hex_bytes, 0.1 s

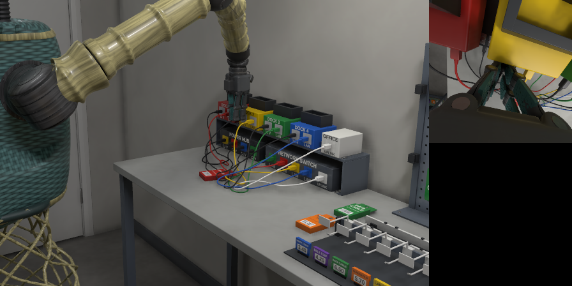R 83 455 1969, 0 100 0, 56 -1 -83, 11. Base. Camera 1413, 0 27 96, 100 0 0

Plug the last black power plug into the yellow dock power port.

7FB7FD801800800800BFE800800800
